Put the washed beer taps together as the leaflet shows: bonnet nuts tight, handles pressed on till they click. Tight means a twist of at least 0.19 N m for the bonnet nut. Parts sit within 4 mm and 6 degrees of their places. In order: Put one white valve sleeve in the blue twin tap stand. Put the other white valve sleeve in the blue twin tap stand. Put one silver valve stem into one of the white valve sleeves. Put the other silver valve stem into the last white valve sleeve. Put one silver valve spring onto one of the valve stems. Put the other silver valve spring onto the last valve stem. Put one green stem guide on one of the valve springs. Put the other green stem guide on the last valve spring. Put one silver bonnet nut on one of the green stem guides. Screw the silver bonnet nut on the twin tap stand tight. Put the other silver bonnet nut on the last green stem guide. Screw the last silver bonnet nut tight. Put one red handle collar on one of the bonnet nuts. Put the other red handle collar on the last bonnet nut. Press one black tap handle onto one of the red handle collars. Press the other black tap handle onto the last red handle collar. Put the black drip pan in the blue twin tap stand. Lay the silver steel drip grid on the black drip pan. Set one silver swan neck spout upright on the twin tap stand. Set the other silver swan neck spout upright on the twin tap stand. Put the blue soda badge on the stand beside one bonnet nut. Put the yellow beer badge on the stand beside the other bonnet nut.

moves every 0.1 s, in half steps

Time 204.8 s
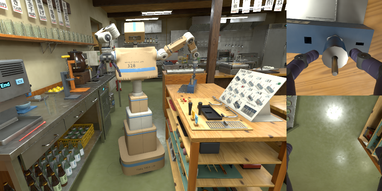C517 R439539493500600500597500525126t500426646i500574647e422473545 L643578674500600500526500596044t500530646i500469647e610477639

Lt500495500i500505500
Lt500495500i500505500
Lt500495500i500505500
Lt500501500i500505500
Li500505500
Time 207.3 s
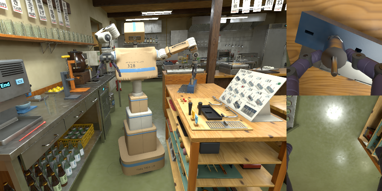C517 R439539493500600500597500525126t500426646i500574647e422473545 L643578674499600500491500400030t500524645i500477646e615489632

L502496500498608500500i500542477
L502496500500608500500e498496500
L500498500500610498500
L500498500498608498500e498496498
L502496500498592500500
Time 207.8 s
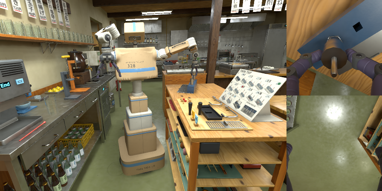C517 R439539493500600500597500525126t500426646i500574647e422473546 L643578674500600500411500454030t500524646i500477646e615489632

L500496500500572500500
L500496500500540500500
hold
hold
hold
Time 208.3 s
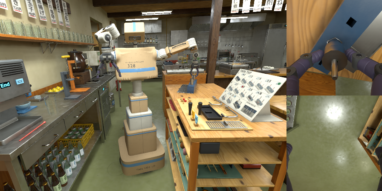C517 R439539493500600500597500525126t500426646i500574647e422473546 L643578673500600499403500477030t500524646i500477646e615490632

Lt500477491i500533485
Lt500492498i500512497
Lt500501500i500499500
Lt500503500i500497500
Lt500504500i500495500
Lt500507500i500491500
Lt500507500i500493500
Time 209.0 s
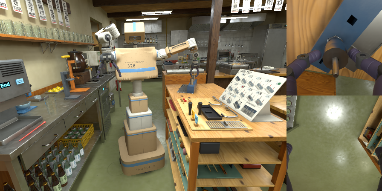C517 R439539493500600500597500525126t500426646i500574647e422473546 L643578674500600500403500477045t500532646i500470647e615490632

Lt500503500
hold
Lt500499500
Lt500499500
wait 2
L498474502e492478498
L496446501t500495500i500505500e484456501
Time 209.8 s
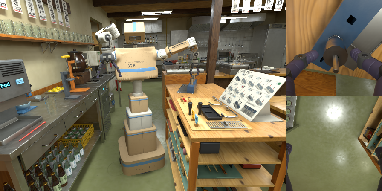C517 R439539493500600500597500525126t500426646i500574647e422473545 L643575674500600500403500477049t500533646i500468647e615489632

L494418499e473438503
L493408495500496500500t500495500i500505500e467432502
L484424476498472500500t500496500i500505500e466440487
L476450458494446499500t500492498i500511497
L474474454493432496500t500498500i500502500
